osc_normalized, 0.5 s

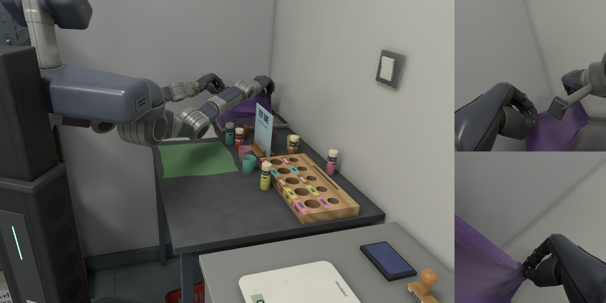R 861 -402 984, 65 -30 -70, 73 -2 68, 1, tips 13 40 125, 21 52 126, 4 59 124, -13 49 122, -28 51 109. L 762 -231 1007, 60 -53 -59, -69 2 -72, 0, tips 16 -41 122, 21 -56 125, 4 -54 124, -12 -51 122, -28 -52 109. Base. Camera -693 -637 1451, 87 22 -44, 26 -96 3

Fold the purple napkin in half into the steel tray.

[0.107, 0.065, 0.066, -0.005, -0.162, 0.074, 1.00, 0.000, 0.000, 0.000, 0.000, 0.000, 0.000, 0.000, 0.000, 0.000, 0.000, 0.000, 0.000, 0.000, 0.000, 0.000, 0.124, 0.079, 0.071, 0.088, -0.152, 0.010, 0.99, 0.000, 0.000, 0.000, 0.000, 0.000, 0.000, 0.000, 0.000, 0.000, 0.000, 0.000, 0.000, 0.000, 0.000, 0.000, 0.000, 0.000, 0.000]
